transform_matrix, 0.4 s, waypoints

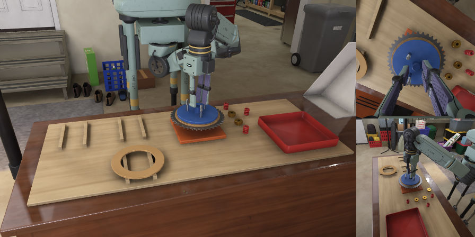R 745 3 121, 0 0 -100, -49 87 0, 30. Base. Camera 1520 -257 520, -84 21 -50, 24 97 1
matrix: -0.870 -0.493 0.004 0.745 -0.493 0.870 0.000 0.003 -0.003 -0.002 -1.000 0.121; gripper: 0.030
base: 0.000 0.000 0.000

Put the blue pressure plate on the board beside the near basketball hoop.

matrix: -0.870 -0.493 0.003 0.745 -0.493 0.870 0.002 0.004 -0.004 0.001 -1.000 0.093; gripper: 0.010
